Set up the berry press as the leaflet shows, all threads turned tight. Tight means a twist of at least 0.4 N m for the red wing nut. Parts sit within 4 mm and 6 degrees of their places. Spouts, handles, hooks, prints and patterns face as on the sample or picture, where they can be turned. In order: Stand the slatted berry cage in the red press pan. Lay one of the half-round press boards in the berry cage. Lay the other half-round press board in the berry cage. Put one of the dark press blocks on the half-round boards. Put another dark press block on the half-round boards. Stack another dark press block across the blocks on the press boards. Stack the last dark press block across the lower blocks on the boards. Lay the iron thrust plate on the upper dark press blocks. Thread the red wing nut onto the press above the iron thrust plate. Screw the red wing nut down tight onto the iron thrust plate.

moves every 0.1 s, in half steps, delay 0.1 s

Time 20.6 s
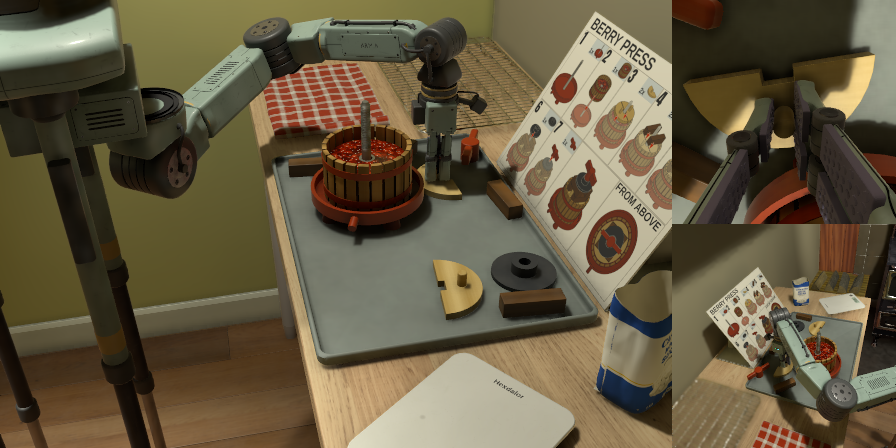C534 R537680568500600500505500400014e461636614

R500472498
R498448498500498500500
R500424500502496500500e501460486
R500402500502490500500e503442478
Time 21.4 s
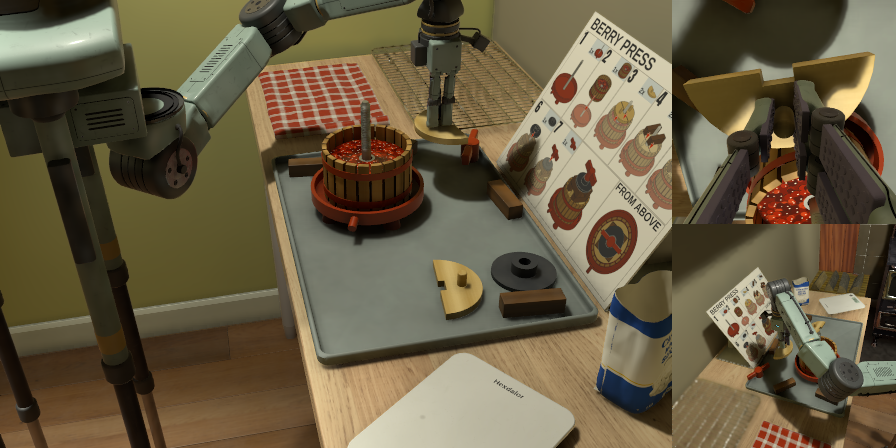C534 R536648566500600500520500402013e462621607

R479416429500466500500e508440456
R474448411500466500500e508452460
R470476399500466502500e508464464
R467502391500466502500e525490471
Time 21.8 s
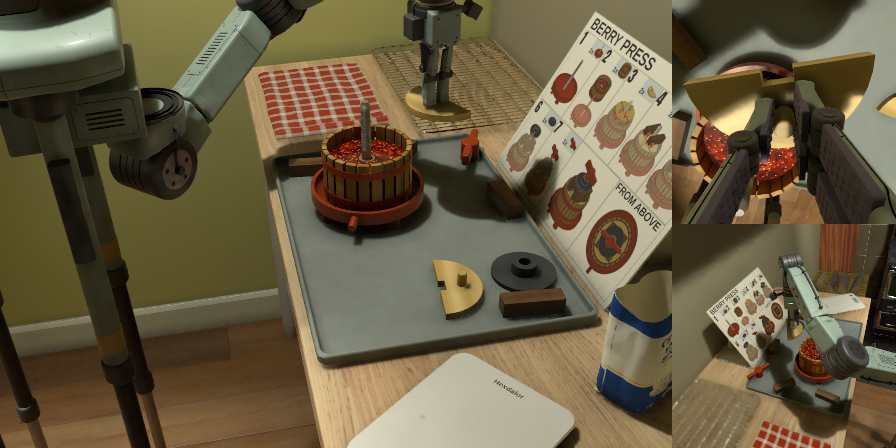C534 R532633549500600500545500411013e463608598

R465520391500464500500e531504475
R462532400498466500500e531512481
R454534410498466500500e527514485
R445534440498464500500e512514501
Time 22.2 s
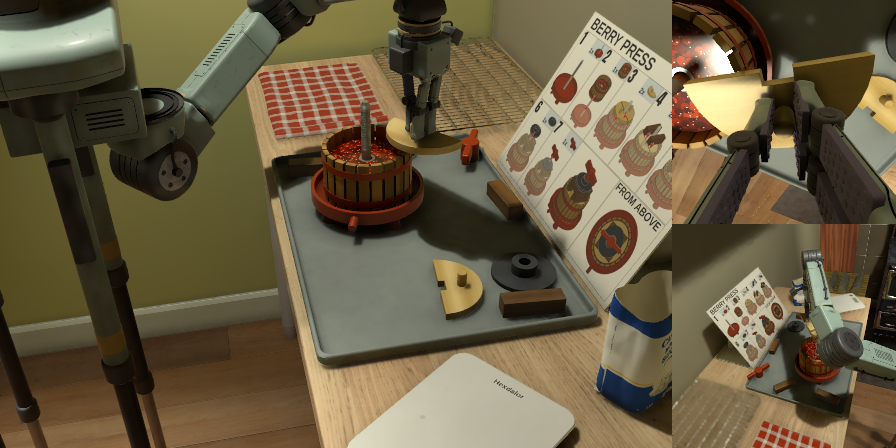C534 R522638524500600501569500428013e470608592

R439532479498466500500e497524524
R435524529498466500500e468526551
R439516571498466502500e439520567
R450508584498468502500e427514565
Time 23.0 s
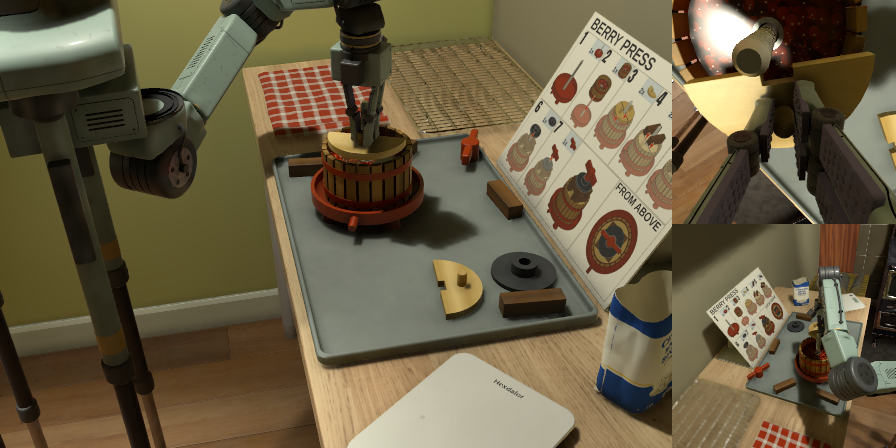C534 R502644540500600500592500460013e453614609

R498500506500498500500
R500500502
hold
hold
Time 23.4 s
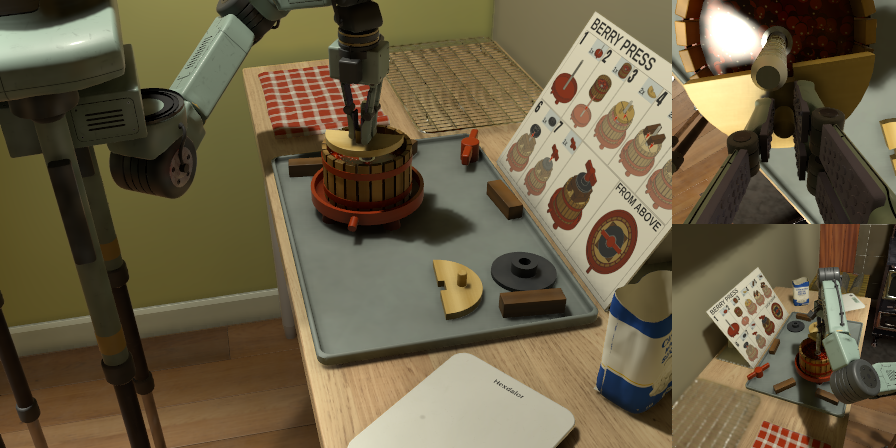C534 R502644541500600500592500461013e452614610

R502506506
R502512510
R502518510
R502520508
R500522504
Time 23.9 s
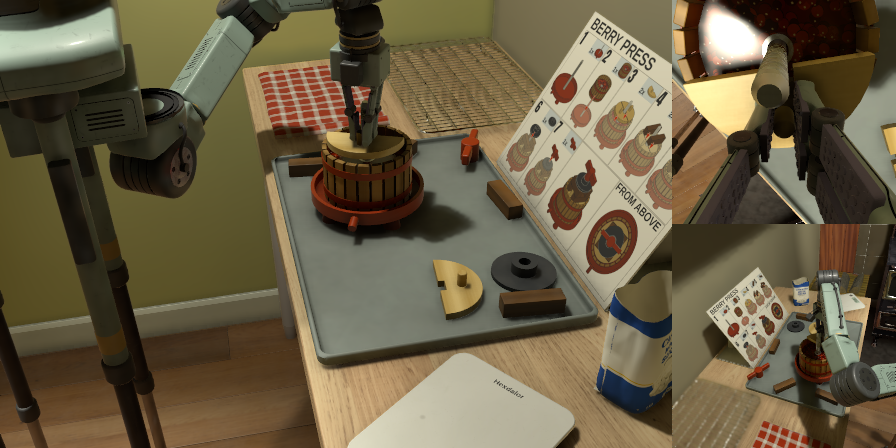C534 R503647543500600500592500461013e452616611

R500522502
R500522500
R500522500e496506506
R500520500e494504506
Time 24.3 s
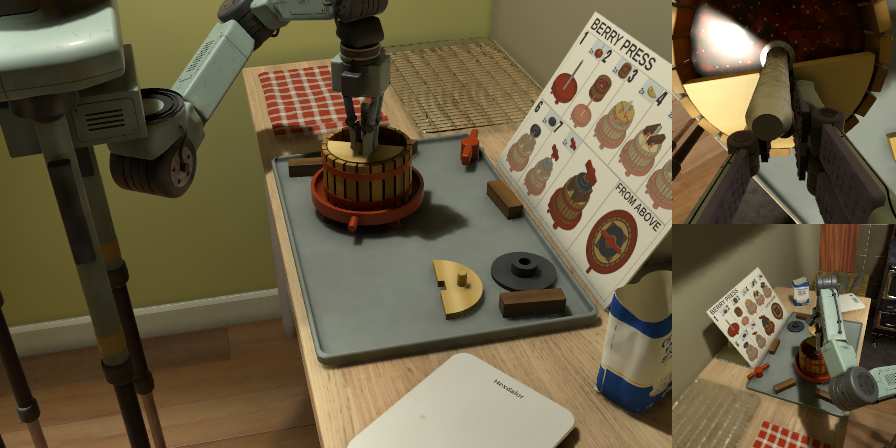C534 R503652543500600500592500461013e452619613

R500518500
R500510500
hold
hold
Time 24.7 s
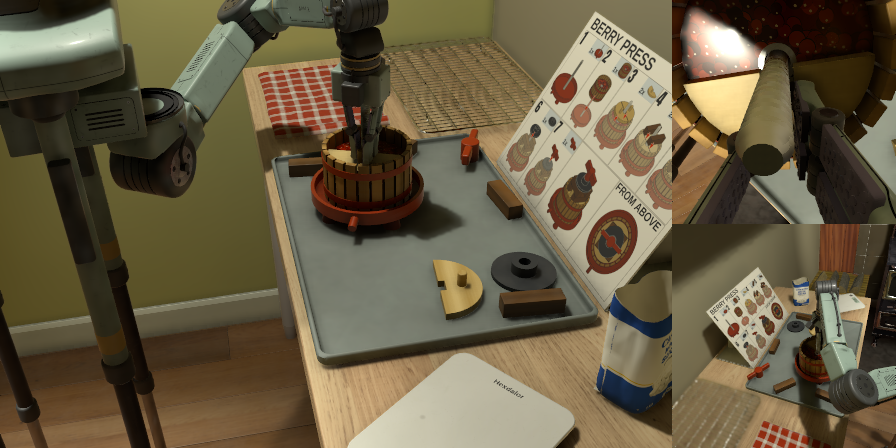C534 R503655543500600500592500461013e451620613

R500500500500500498510
R500500500500500498507
hold
hold
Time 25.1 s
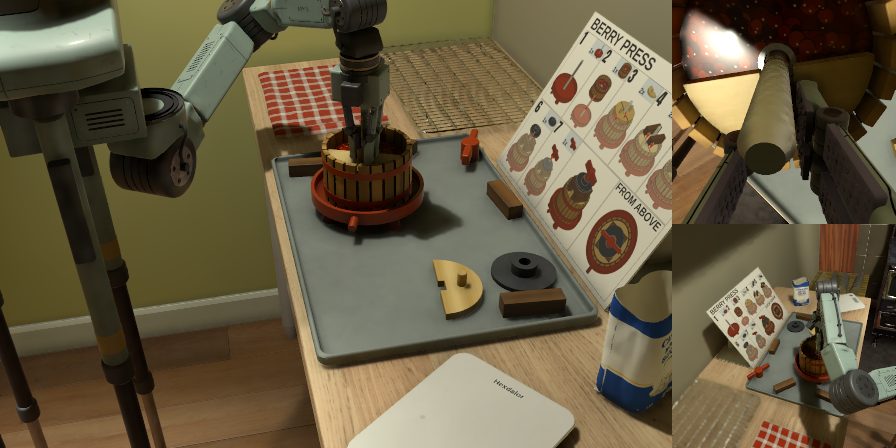C534 R503655543501600500592499461020e451620613

hold
hold
R500488500
R502474498500500500511
R506462490500502500500
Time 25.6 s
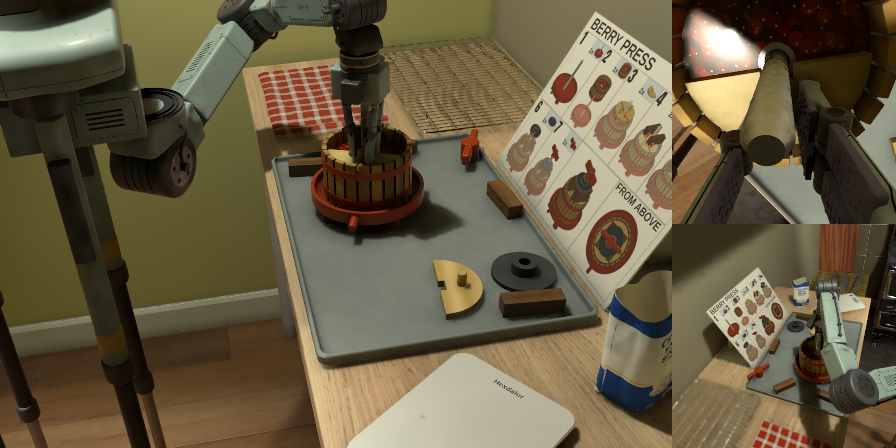C534 R503653543501600500592499461021e451620613

R513458475500508502500
R532470449500522502500e552478458
R549488422500536500500e574484443
R558504403500544498500e587494430
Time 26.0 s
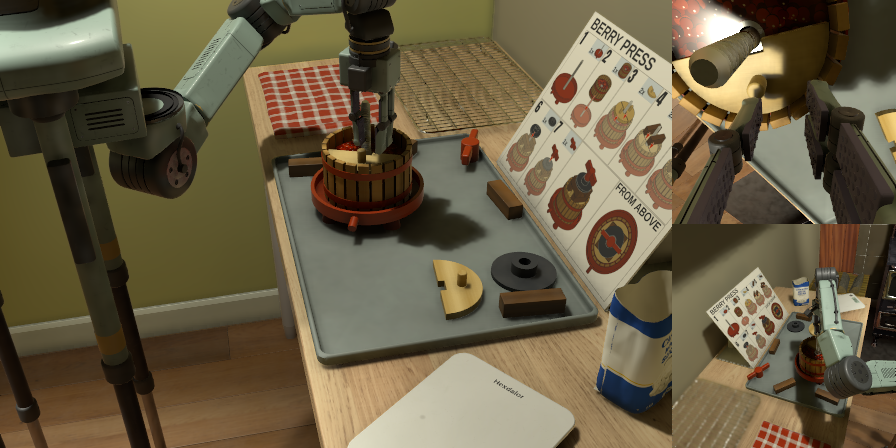C534 R509646533500600500585500447032e462615604

R560512399500546500500e589504424
R561518397500548500500e588510416
R563520397500548498500e582514412
R562522397500548498500e574518409
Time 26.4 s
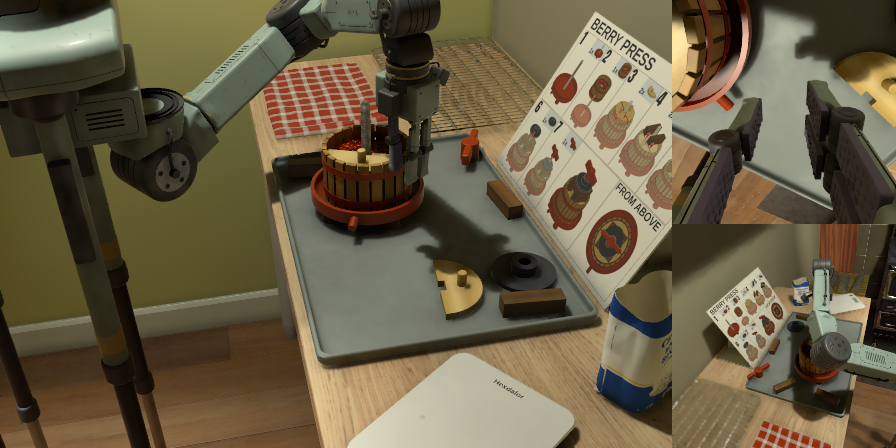C534 R521649514499600500565501424032e477615591

R560524399498550498500e564520409
R554522410498548498500e552520414
R549518422500546498500e543518420
R534514444500534498500e527512443
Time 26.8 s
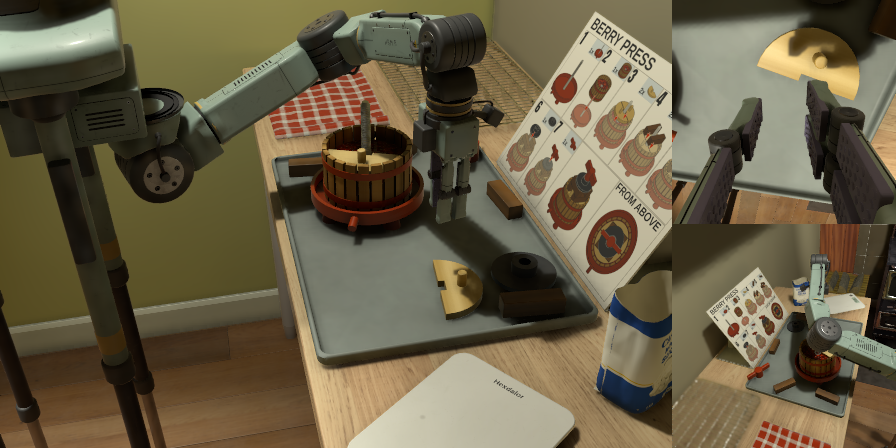C534 R533653493499600500534501406032e491619571

R520510465498522498500e515508467
R511504485498512498500
hold
hold
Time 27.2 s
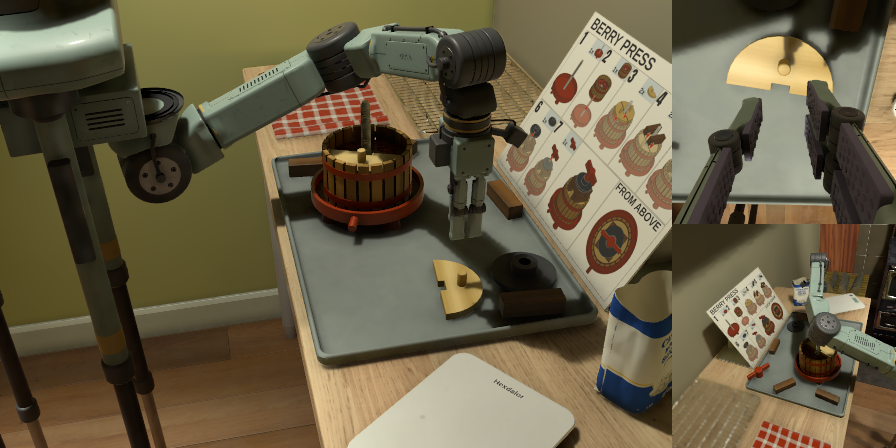C534 R537654487500600500520500402032e495621562

hold
Re494488502
Re484466503
R500500500e476450501
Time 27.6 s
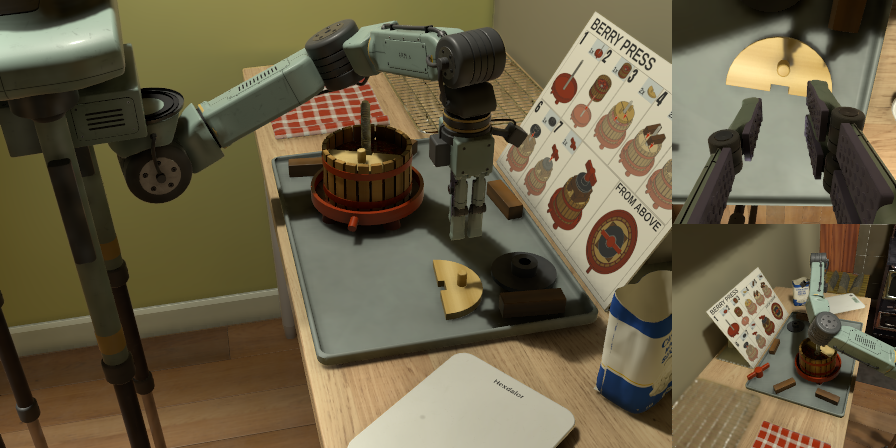C534 R537654487500600500520500402032e494620562

Re472446497
Re472448495
Re474454493
hold
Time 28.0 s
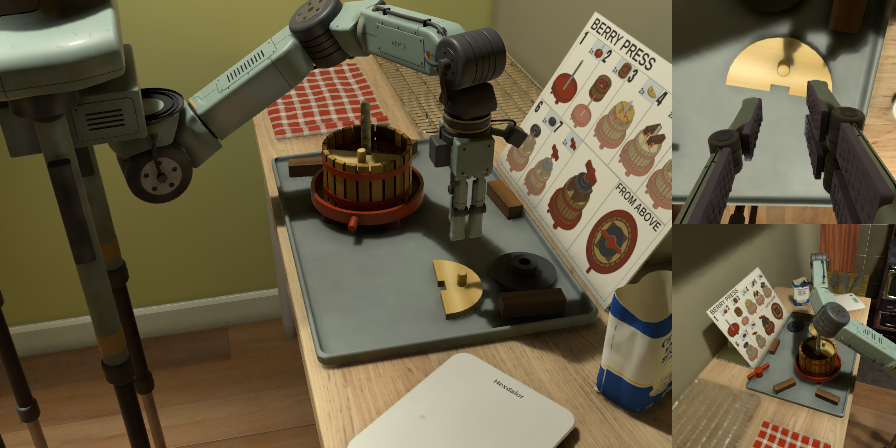C534 R537655487500600500520500402032e489609562

hold
hold
R500512500
R500526500e510520510
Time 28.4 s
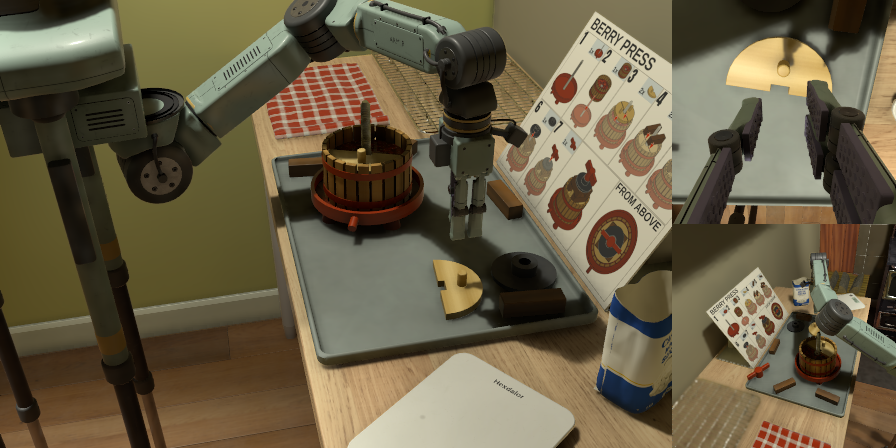C534 R537655487500600500520500402032e487606561

R500544502e523544515
R500558502e531564519
R500564500e533574517
R500558500e525562513
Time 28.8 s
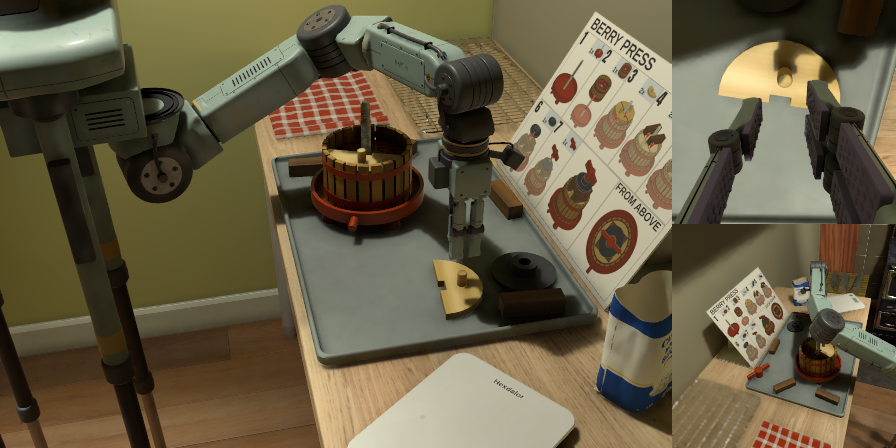C534 R537667487500600500520500402032e493619565

R500556500e514542509
R500552500e508526506
R500542500e504518506
R498528500500500500475
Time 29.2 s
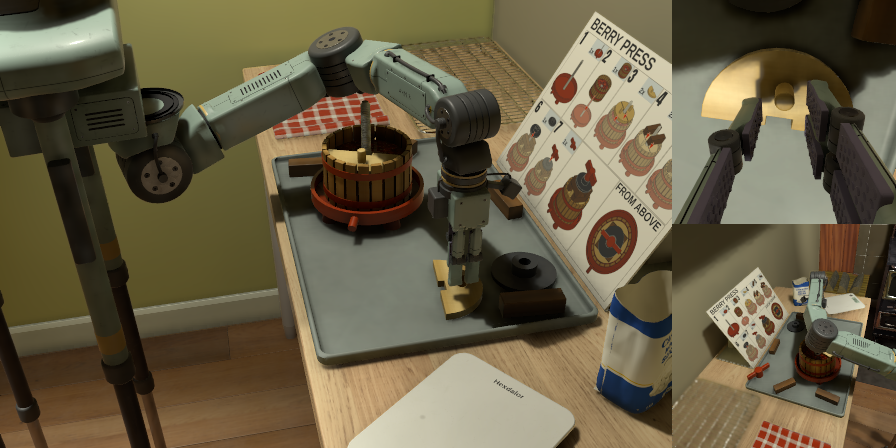C534 R537678487500600500520500402032e495626567

R500514500
R500506500
hold
R500500500
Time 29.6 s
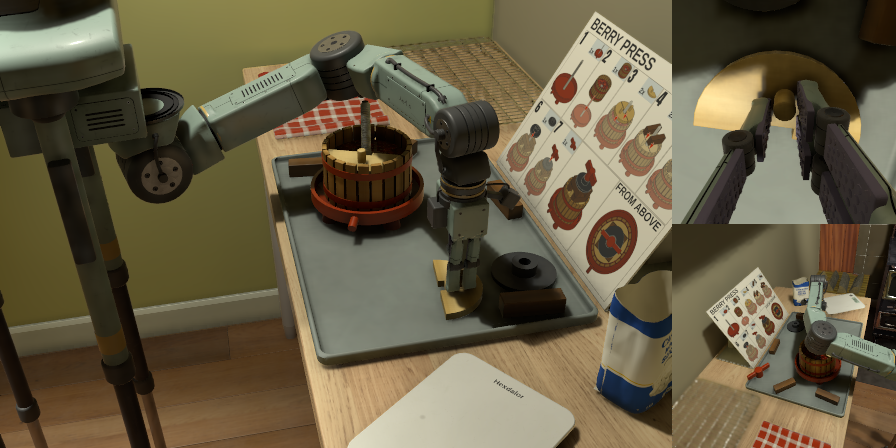C534 R537680487500600500520500402014e495627567

hold
hold
hold
hold
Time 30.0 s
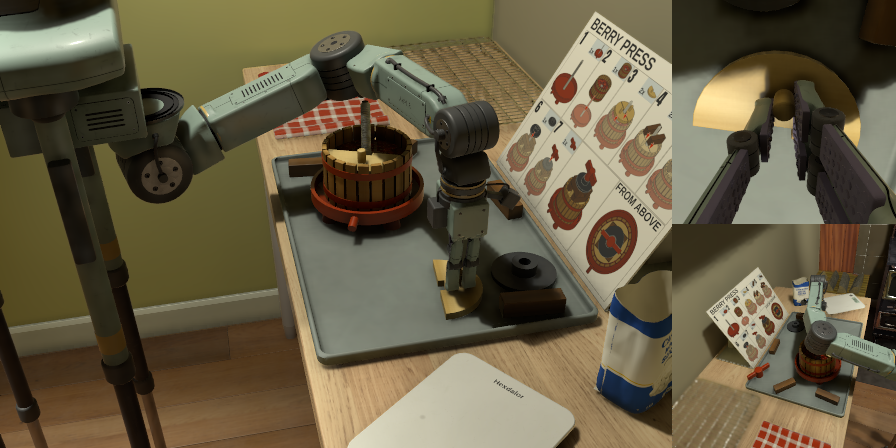C534 R537680487500600500520500402013e495627567

R500486500
R500470500
R500442502500498500500
R498418510500494500500e486458495
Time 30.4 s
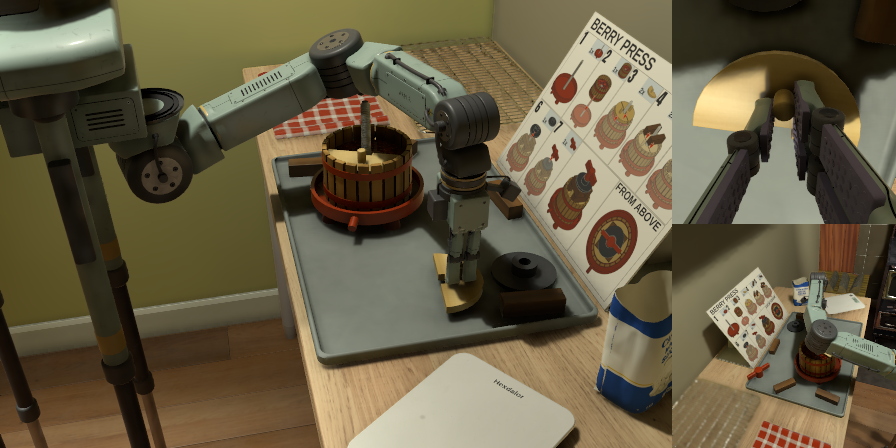C534 R537675487500600500520500402013e495626567

R495400528500484500500e474446507
R492396550500474500500e467448523
R489412577500466500500e460456544
R486432597500460502500e451462560
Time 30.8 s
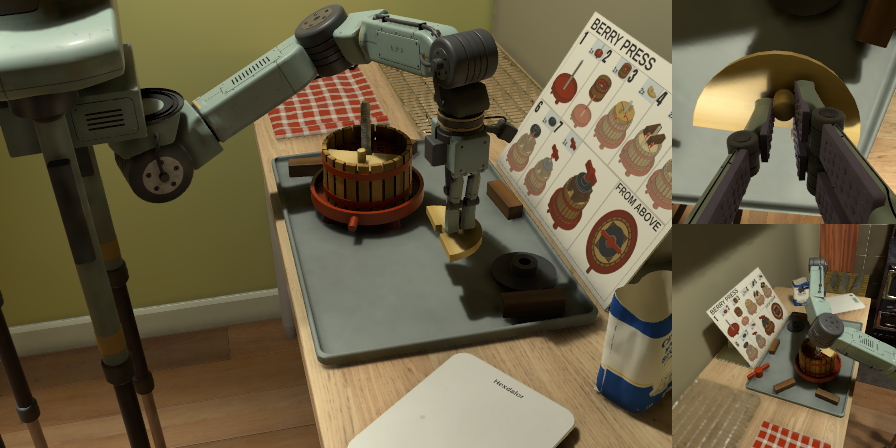C534 R535652498501600500538499407013e488614572

R485456611502458502500e445474570
R483470619502456502500
R483486617500456502500e453516580
R483494623500456500500
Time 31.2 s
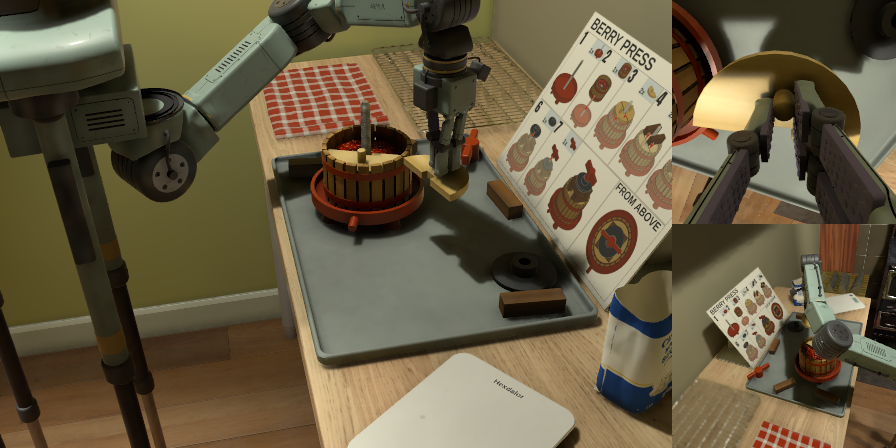C534 R532645522500600500566499425013e476612588

R483498621502458500500
R481498621502456502500e433502565
R477500619500456502500e429500559
R469500619500456502500e422500557
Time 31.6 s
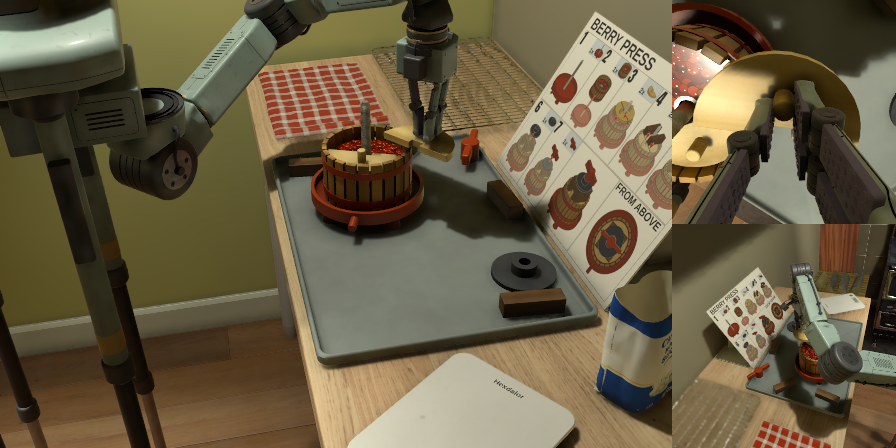C534 R528645549500600500587500450013e462614603

R452498598500458500500e420500550
R437498573502458500500e416496542
R429498529502460502500e427488527
R429498489500466502500e444482512
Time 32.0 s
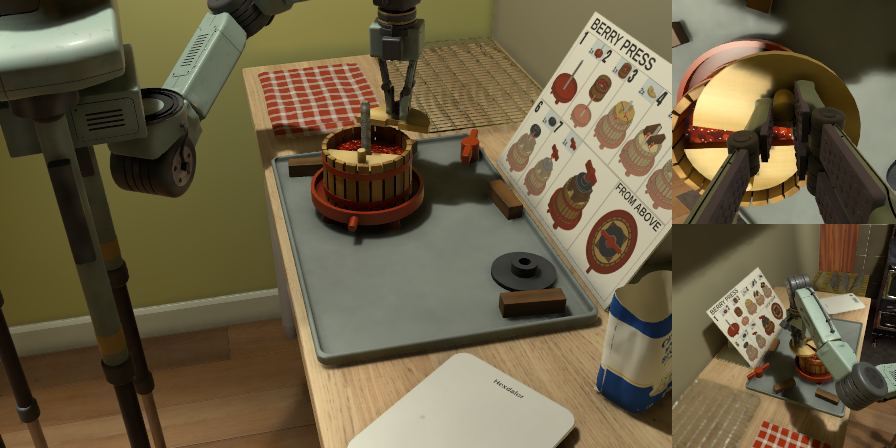C534 R517644565501600500597499476013e448614612

R447500472500476502500e464482504
R467500475500486502500
R487500485
hold
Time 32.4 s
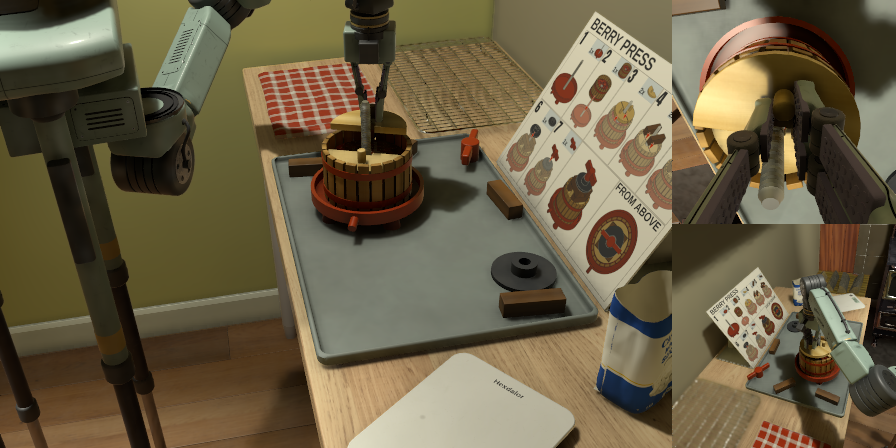C534 R507644560500600500600500492013e439610613

hold
hold
R500506494
R497512488500500498500
R498518490
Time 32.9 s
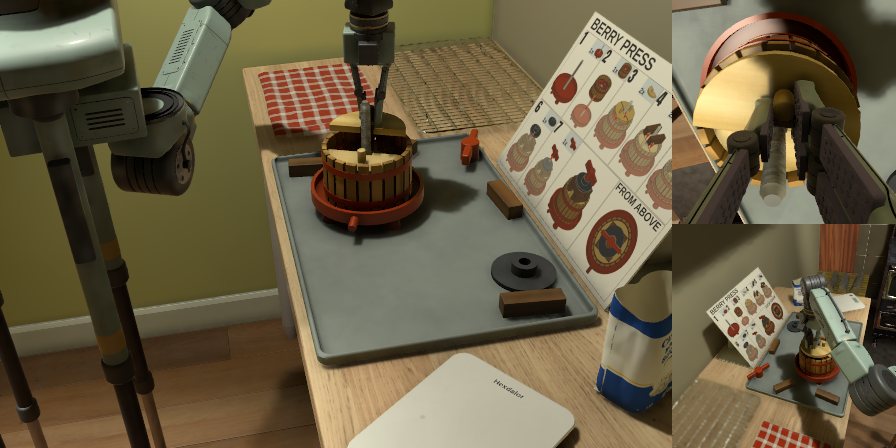C534 R507645559500600500600500491013e439610613

R498520494
R500522498
R500522500
R500522500e496504504
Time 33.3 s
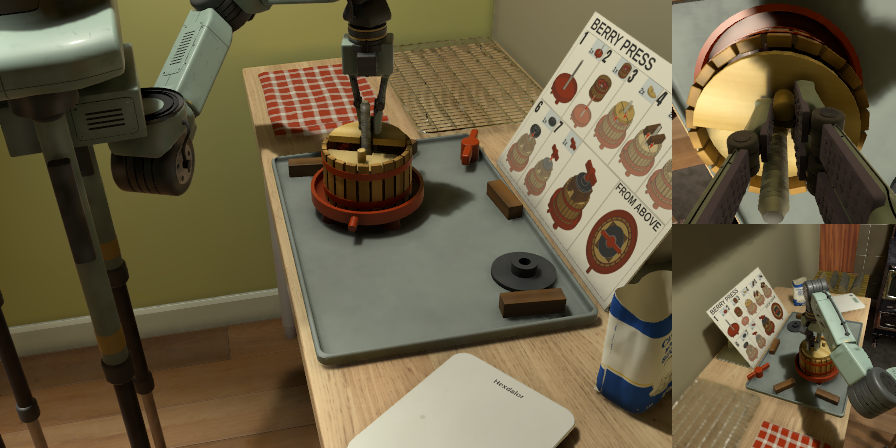C534 R506650558501600500600499492013e440613614

R500522500
R500520500
R500516500
R500508500
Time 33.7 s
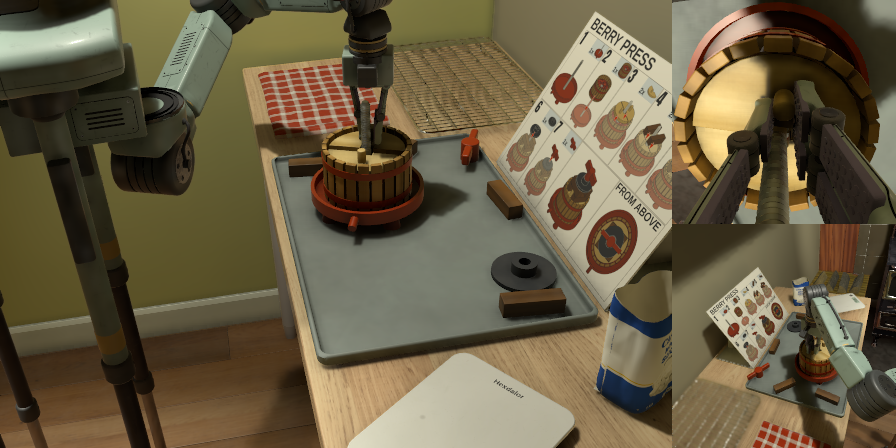C534 R506654558501600500600499491013e439613615

hold
hold
R500500500500500500510
R500500500500500500507
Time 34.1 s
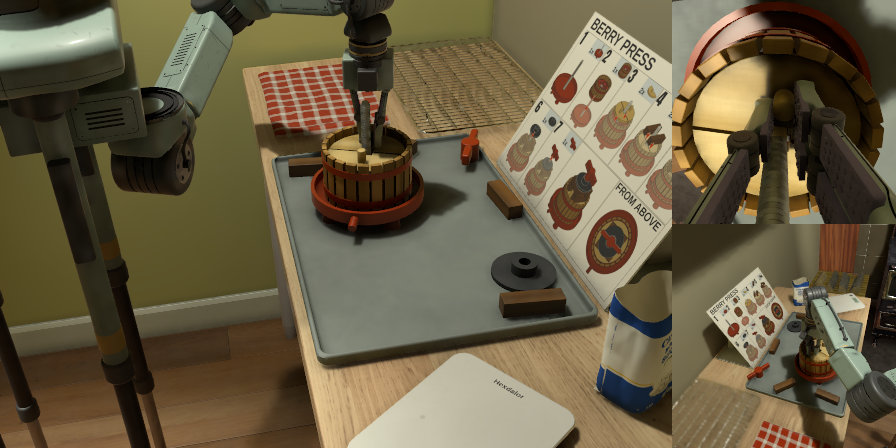C534 R506655558500600500600500491013e439614615

hold
hold
hold
hold
R500490500
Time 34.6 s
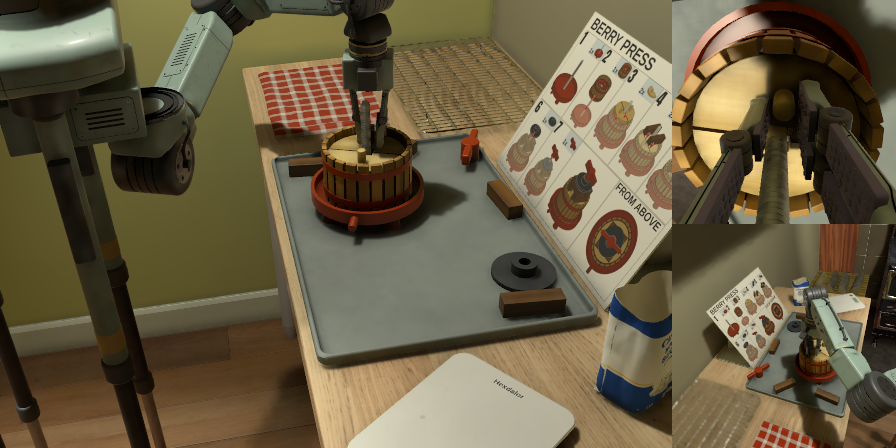C534 R506655558501600500600500491021e439614615

R500476502500500500540
R496454504500500500540e494480490
R488440509500498500540e486476491
R469450525500496500540e464486502
